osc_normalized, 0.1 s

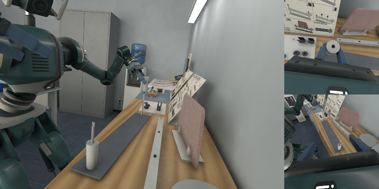R 316 -299 320, 40 80 -44, 92 -37 15, 110. L 482 285 210, 72 -9 -69, -12 -99 -1, 32. Base. Camera 615 -601 337, -16 96 -22, 98 19 11

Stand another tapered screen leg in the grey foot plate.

[0.000, 0.000, 0.000, 0.000, 0.000, 0.000, -1.00, 0.001, -0.001, -0.015, 0.000, 0.000, 0.000, 0.52, 0.000, 0.000, 0.000]
